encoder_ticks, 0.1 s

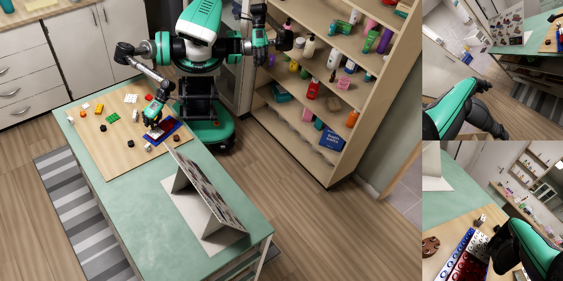R joints -33 140 64 94 68 -88 93, 671 -235 62, 15 -15 -98, 72 -66 21, 0, tips 21 44 80, 17 49 125, 6 44 74, -10 40 66, -22 39 60. L joints 156 61 -70 103 99 -115 45, 426 278 279, 1 0 -100, -100 0 -1, 96, tips 15 12 123, 21 -106 124, 4 -106 125, -13 -107 122, -28 -104 102. Torso joints 73. Base. Camera 1857 -52 1412, -63 5 -78, 7 100 1
1674,3641,2782,3118,2817,1047,3102,0,21,44,80,17,49,125,6,44,74,-10,40,66,-22,39,60,3828,2738,1249,3224,3178,740,2555,96,15,12,123,21,-106,124,4,-106,125,-13,-107,122,-28,-104,102,73,0,0,2048

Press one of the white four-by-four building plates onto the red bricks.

1637,3699,2811,3042,2816,1044,3087,0,21,44,81,17,49,125,6,44,74,-10,40,66,-23,38,59,3825,2738,1247,3223,3176,742,2554,96,15,12,123,21,-106,124,4,-106,125,-13,-107,122,-28,-104,102,73,0,0,2048
